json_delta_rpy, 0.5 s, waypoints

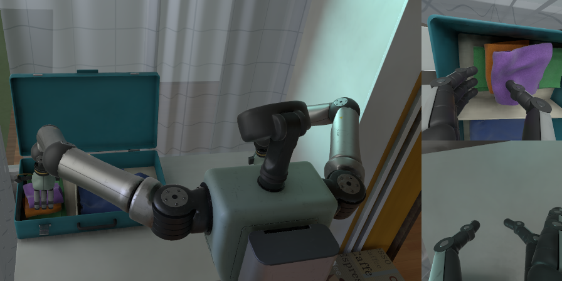R 564 -258 145, 8 -18 -98, -100 -1 -8, 43, tips 0 -31 145, 23 100 131, 0 30 147, -23 101 130. L 594 583 103, 8 7 -99, 100 1 8, 51, tips 0 35 145, 23 -34 147, 0 -34 147, -23 -33 147. Base. Camera -670 447 1320, 76 -28 -59, -26 -96 13

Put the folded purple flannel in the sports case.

{"right": {"position": {"x": -0.1, "y": -0.9, "z": -0.2}, "rotation": {"roll": 0.3, "pitch": 0.4, "yaw": 0.0}, "thumb": {"thumb_x": 0.0, "thumb_y": -0.8, "thumb_z": -0.1}, "index": {"index_x": 0.0, "index_y": 2.8, "index_z": -2.4}, "middle": {"middle_x": 0.0, "middle_y": 0.0, "middle_z": -0.1}, "ring": {"ring_x": 0.0, "ring_y": 1.2, "ring_z": -0.9}}, "left": {"position": {"x": -10.5, "y": -1.5, "z": 42.9}, "rotation": {"roll": 2.2, "pitch": -2.0, "yaw": 0.0}, "thumb": {"thumb_x": 0.0, "thumb_y": 0.7, "thumb_z": 0.0}, "index": {"index_x": 0.0, "index_y": -0.5, "index_z": 0.0}, "middle": {"middle_x": 0.0, "middle_y": -0.5, "middle_z": 0.0}, "ring": {"ring_x": 0.0, "ring_y": -0.4, "ring_z": 0.2}}, "base": {"forward": -0.2, "left": 0.0, "turn_left": 0.0}}
